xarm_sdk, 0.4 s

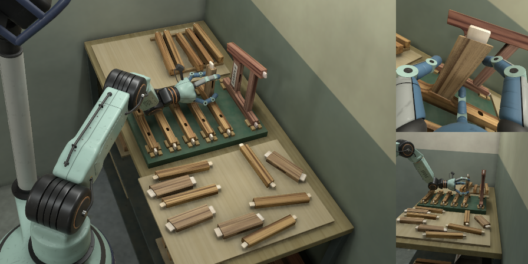R 623 499 138, 99 13 0, 13 -99 0, 86, tips 0 -51 147, 44 26 146, -44 26 146. Base. Camera -34 -730 1315, 31 62 -72, 92 -39 7
arm.set_servo_cartesian([623.5, 499.2, 137.7, 34.5, -89.8, 152.8])
arm.set_gripper_position(514)
arm.move_thumb(0.0, -51.3, 146.5)
arm.move_index(43.7, 26.1, 146.2)
arm.move_middle(-43.9, 25.7, 146.1)
base.move(0.0, 0.0, 0.0)

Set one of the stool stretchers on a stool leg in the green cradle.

arm.set_servo_cartesian([581.8, 483.4, 141.2, -122.5, -85.7, -51.8])
arm.set_gripper_position(500)
arm.move_thumb(0.0, -48.1, 146.5)
arm.move_index(41.2, 24.0, 146.3)
arm.move_middle(-41.5, 24.2, 146.2)
